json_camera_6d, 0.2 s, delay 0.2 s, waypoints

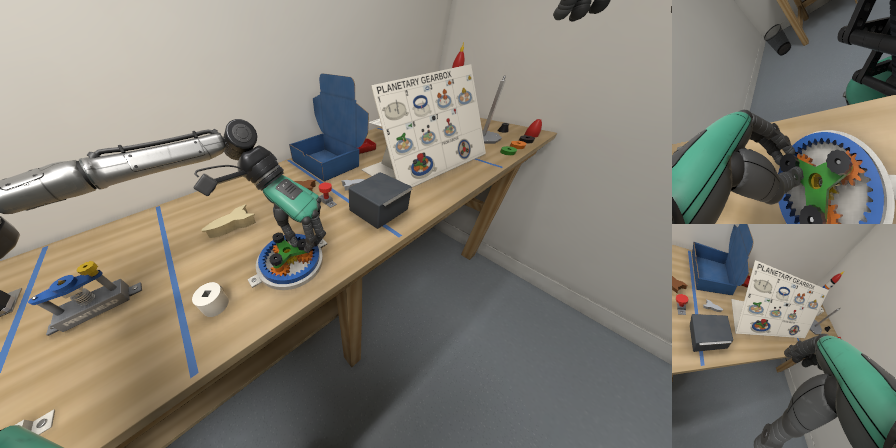R 238 -188 187, 6 75 66, 9 -66 74, 96, tips 15 -12 123, 21 106 124, 4 106 125, -13 107 122, -28 104 102. L -71 38 470, 6 75 66, -90 -25 37, 14, tips 22 -33 124, 24 -64 126, 5 -61 125, -10 -43 56, -22 -42 51. Base. Camera 385, -7 -75 -66
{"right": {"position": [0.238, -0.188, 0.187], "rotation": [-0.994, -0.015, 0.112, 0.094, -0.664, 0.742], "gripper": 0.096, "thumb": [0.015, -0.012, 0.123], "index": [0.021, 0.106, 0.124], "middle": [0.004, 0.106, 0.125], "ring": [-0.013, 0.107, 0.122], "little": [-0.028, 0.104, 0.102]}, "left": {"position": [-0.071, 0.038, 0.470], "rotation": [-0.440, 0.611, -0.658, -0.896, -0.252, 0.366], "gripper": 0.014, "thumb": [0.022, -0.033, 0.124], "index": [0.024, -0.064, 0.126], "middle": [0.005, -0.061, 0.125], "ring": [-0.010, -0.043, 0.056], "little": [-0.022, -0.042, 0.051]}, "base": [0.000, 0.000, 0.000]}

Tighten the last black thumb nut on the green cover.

{"right": {"position": [0.238, -0.188, 0.187], "rotation": [-0.994, -0.015, 0.112, 0.094, -0.663, 0.743], "gripper": 0.096, "thumb": [0.015, -0.012, 0.123], "index": [0.021, 0.106, 0.124], "middle": [0.004, 0.106, 0.125], "ring": [-0.013, 0.107, 0.122], "little": [-0.028, 0.104, 0.102]}, "left": {"position": [-0.070, 0.038, 0.470], "rotation": [-0.831, 0.403, -0.383, -0.552, -0.524, 0.649], "gripper": 0.001, "thumb": [0.010, -0.054, 0.115], "index": [0.021, -0.044, 0.118], "middle": [0.006, -0.051, 0.120], "ring": [-0.010, -0.043, 0.056], "little": [-0.021, -0.041, 0.051]}, "base": [0.000, 0.000, -0.001]}
